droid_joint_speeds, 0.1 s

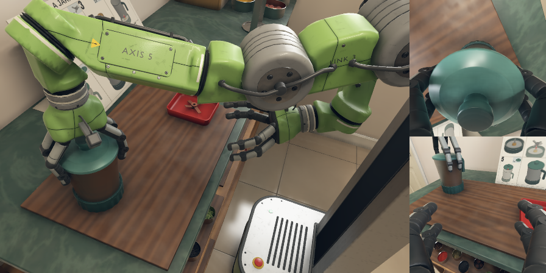R joints -83 -40 77 32 77 68 -3, 342 182 109, 90 35 -27, 37 -93 1, 118, tips 18 -67 147, 18 67 147, -18 67 147, -18 -66 147. L joints 22 20 39 44 46 -128 -99, 567 394 122, 0 -1 -100, 54 84 -1, 92, tips 19 53 146, 18 -55 146, -18 -55 147, -18 53 146. Torso joints 836. Base. Camera 262 664 568, 20 -67 -71, -93 -35 7

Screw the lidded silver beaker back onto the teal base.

[0.00, 0.00, 0.00, 0.00, 0.00, 0.00, 0.00, 0.06, 0.000, 0.000, 0.000, 0.000, 0.000, 0.000, 0.000, 0.000, 0.000, 0.000, 0.000, 0.000, 0.00, 0.00, 0.00, 0.00, 0.00, 0.00, 0.00, 0.25, 0.000, 0.018, -0.001, 0.000, -0.014, -0.002, 0.000, -0.014, -0.002, 0.000, 0.017, -0.002, 0.000, 0.000, 0.000, 0.00]
